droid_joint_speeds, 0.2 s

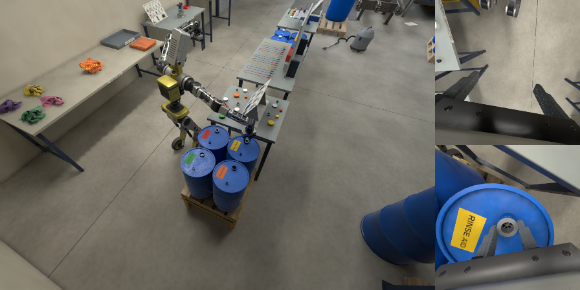R joints 75 103 -107 42 -63 72 -121, 100 -776 36, 0 0 -100, 82 -57 0, 40. L joints 122 28 -88 69 -68 115 -133, 469 168 386, 0 0 -100, 0 100 0, 110. Torso joints 414. Base. Camera -788 -1232 1257, 45 40 -80, 67 -74 1

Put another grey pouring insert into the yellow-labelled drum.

[0.02, -0.05, -0.10, -0.07, 0.09, -0.03, -0.05, 0.76, 0.00, -0.01, 0.00, -0.01, 0.00, 0.00, 0.00, 0.00, 0.000, 0.000, 0.000, 0.00]
